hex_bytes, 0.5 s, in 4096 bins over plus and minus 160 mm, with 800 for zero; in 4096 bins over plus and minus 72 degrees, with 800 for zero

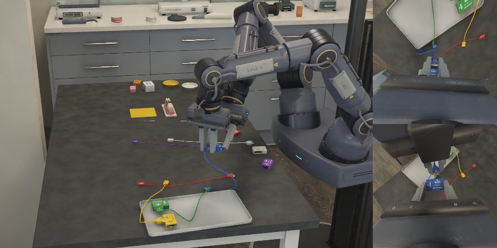R 95 656 1344, -33 73 -59, -87 1 50, 44. L 66 650 1304, 1 100 6, -91 -1 41, 18. Camera 1616, 0 41 91, 100 -1 0

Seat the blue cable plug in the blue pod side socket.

80D7F7808800800800AFF7BC8088037FF7FE7F1FF0
